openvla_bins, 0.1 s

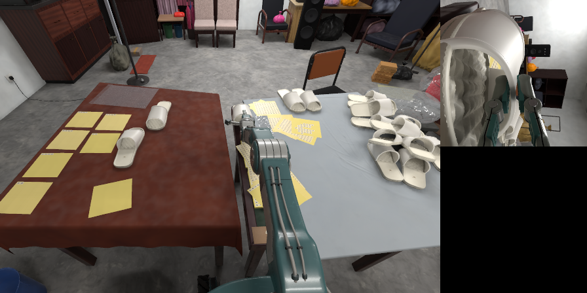R 127 -176 1075, -1 -61 80, 1 -80 -61, 7. Base. Head -6 46. Camera 1484, 0 -70 -72

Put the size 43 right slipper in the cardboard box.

128 124 110 127 128 129 0 128 128 128 128 128
